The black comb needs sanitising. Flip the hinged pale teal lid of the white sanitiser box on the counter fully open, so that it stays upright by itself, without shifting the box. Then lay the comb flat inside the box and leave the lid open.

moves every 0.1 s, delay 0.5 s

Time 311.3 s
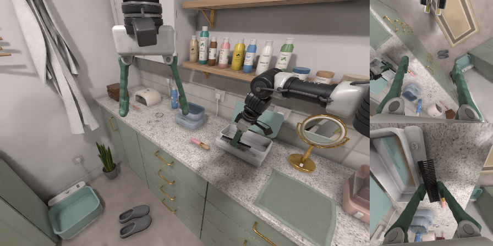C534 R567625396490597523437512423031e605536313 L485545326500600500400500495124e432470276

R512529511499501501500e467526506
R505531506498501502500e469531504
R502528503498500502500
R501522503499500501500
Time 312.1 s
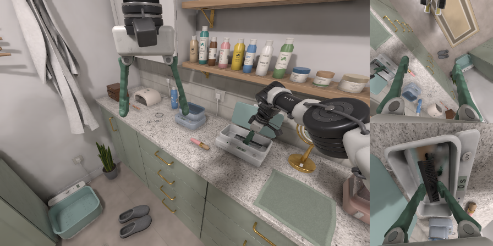C534 R590639411492597525434513426031e587549317 L485545326500600500400500495124e432470276

R500500500
hold
R500500500500500500512
hold
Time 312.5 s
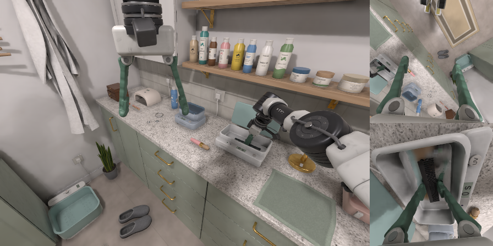C534 R590645412491597523434512426031e583556317 L485545326500600500400500495124e432470276

hold
hold
hold
R499499500
R499495500
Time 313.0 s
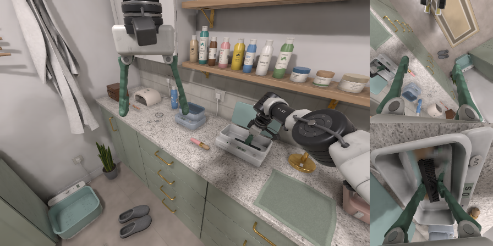C534 R590645412491597523434512426031e584555317 L485545326500600500400500495124e432470276

R500485500501500500500
R500476498501500499500
R498471496502500498500
R494470493503500497500
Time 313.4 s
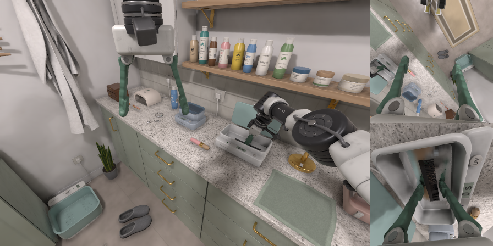C534 R590644412491597524434512426043e584555317 L485545326500600500400500495124e432470276

R493469491503500497540
R489474487503500497540e535478491
R485479482503500497540e533485491
R481482479503500497540e528485490
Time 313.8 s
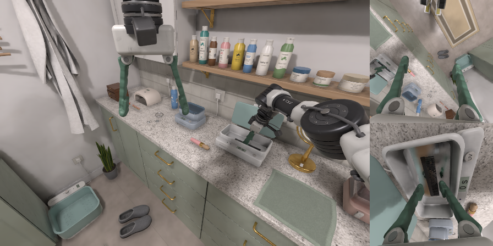C534 R590637412492596525434514426043e586550317 L485545326500600500400500495124e432470276

R476485473503500497540e524487490
R472486470502499498540
R472489468502499498534
R473490471502500498500
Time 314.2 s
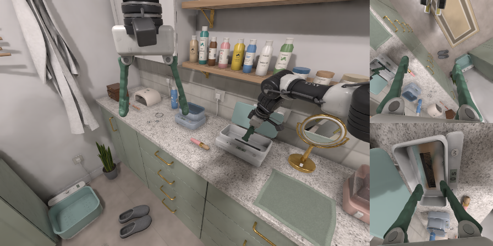C534 R585625407497595530435521427055e602537314 L485545326500600500400500495124e432470276

R479493477501500498500
R487495486
R494498493
hold
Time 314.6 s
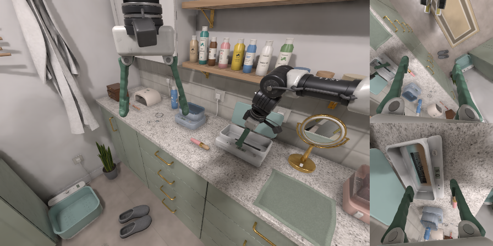C534 R575618396501594535436528428111e613532310 L485545326500600500400500495124e432470276

R500501500500500500500
hold
hold
hold
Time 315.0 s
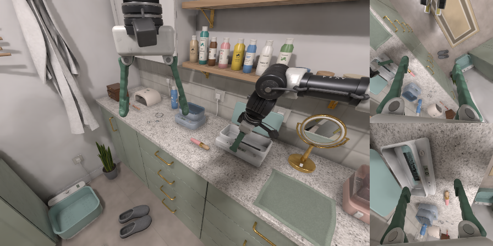C534 R568615387503593538437531429123e615529309 L485545326500600500400500495124e432470276

hold
hold
hold
hold
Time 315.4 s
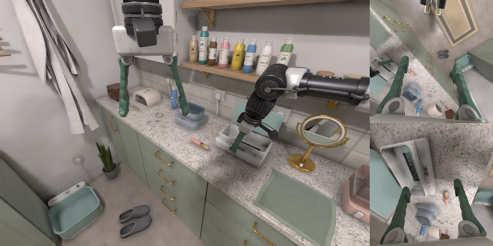C534 R567615387503593538437531429123e615529309 L485545326500600500400500495124e432470276

hold
hold
hold
hold
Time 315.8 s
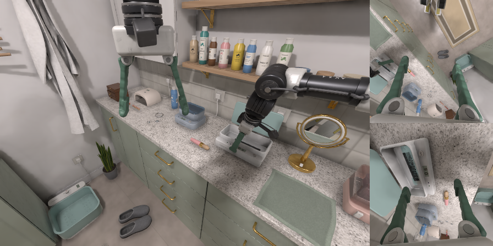C534 R567616387503593537437531429123e615529309 L485545326500600500400500495124e432470276

hold
hold
hold
hold
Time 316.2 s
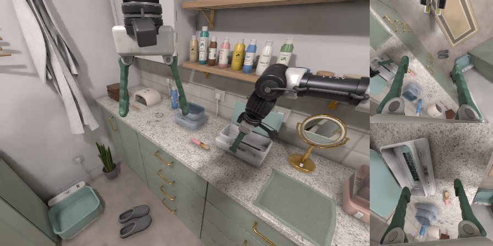C534 R567616387503593537437531429123e615529309 L485545326500600500400500495124e432470276

done
